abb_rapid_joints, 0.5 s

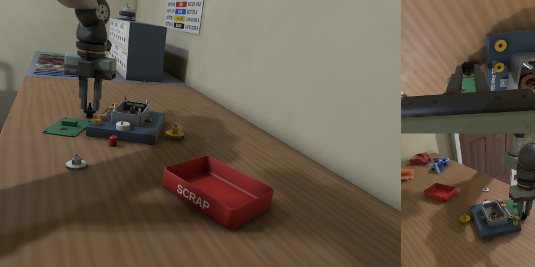R joints -53 54 -21 72 20 58 143, 527 419 34, 0 0 -100, 91 -40 0, 20. Torso joints 451. Camera 449 -385 256, 42 85 -32, 91 -40 14
MoveAbsJ [-52.7,53.5,-21.2,72.1,19.9,57.8,142.7], vmax, fine, tool0;
g_MoveTo 20.2;
Set_torso [450.9];

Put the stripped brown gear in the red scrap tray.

MoveAbsJ [-52.9,52.3,-21.5,71.8,19.6,59.4,143.0], vmax, fine, tool0;
g_MoveTo 21.4;
